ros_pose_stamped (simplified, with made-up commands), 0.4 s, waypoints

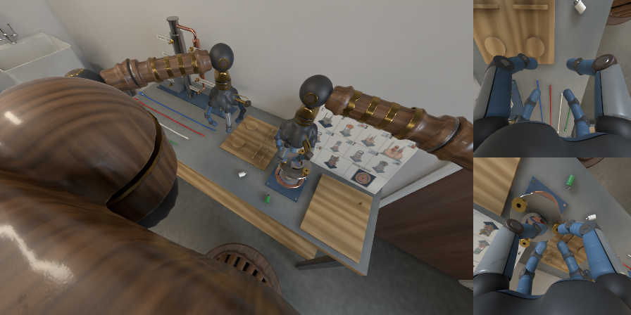R 543 129 1050, 0 0 -100, 10 99 0, 39, tips 0 -30 178, 29 1 178, 0 29 179, -30 0 179. L 534 449 1049, 0 0 -100, -64 -76 0, 84, tips 0 52 179, 52 0 179, 0 -52 179, -52 0 179. Camera 94 48 1611, 45 35 -82, 61 -79 0
right_pose: {position: {x: 0.5429, y: 0.1288, z: 1.0504}, orientation: {x: -0.051, y: -0.999, z: 0.000, w: 0.002}}
right_gripper: {position: 0.0389}
right_thumb: {thumb_x: 0.0000, thumb_y: -0.0296, thumb_z: 0.1785}
right_index: {index_x: 0.0291, index_y: 0.0007, index_z: 0.1785}
right_middle: {middle_x: 0.0004, middle_y: 0.0289, middle_z: 0.1785}
right_ring: {ring_x: -0.0298, ring_y: -0.0004, ring_z: 0.1792}
left_pose: {position: {x: 0.5338, y: 0.4487, z: 1.0488}, orientation: {x: 0.939, y: -0.343, z: 0.000, w: 0.002}}
left_gripper: {position: 0.0840}
left_thumb: {thumb_x: 0.0000, thumb_y: 0.0518, thumb_z: 0.1790}
left_index: {index_x: 0.0518, index_y: -0.0001, index_z: 0.1794}
left_middle: {middle_x: -0.0001, middle_y: -0.0518, middle_z: 0.1789}
left_ring: {ring_x: -0.0515, ring_y: -0.0004, ring_z: 0.1788}

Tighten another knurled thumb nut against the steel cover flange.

right_pose: {position: {x: 0.5708, y: 0.1151, z: 1.0503}, orientation: {x: 0.287, y: -0.958, z: -0.001, w: 0.001}}
right_gripper: {position: 0.0394}
right_thumb: {thumb_x: 0.0000, thumb_y: -0.0294, thumb_z: 0.1781}
right_index: {index_x: 0.0295, index_y: 0.0006, index_z: 0.1786}
right_middle: {middle_x: 0.0002, middle_y: 0.0293, middle_z: 0.1787}
right_ring: {ring_x: -0.0299, ring_y: -0.0009, ring_z: 0.1793}
left_pose: {position: {x: 0.5338, y: 0.4485, z: 1.0484}, orientation: {x: 0.939, y: -0.343, z: 0.000, w: 0.002}}
left_gripper: {position: 0.0843}
left_index: {index_x: 0.0519, index_y: -0.0002, index_z: 0.1794}
left_middle: {middle_x: -0.0001, middle_y: -0.0524, middle_z: 0.1787}
left_ring: {ring_x: -0.0516, ring_y: -0.0004, ring_z: 0.1788}
